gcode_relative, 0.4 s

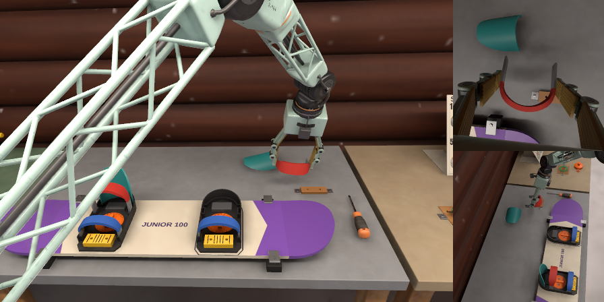R 868 -548 102, 27 6 -96, -6 -99 -8, 116. Camera -93 -367 717, 86 5 -51, 4 -100 -3

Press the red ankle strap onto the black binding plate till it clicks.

G91 G1 X-67.0 Y81.9 Z27.4 A6.0 B19.1 C4.3 S105.1
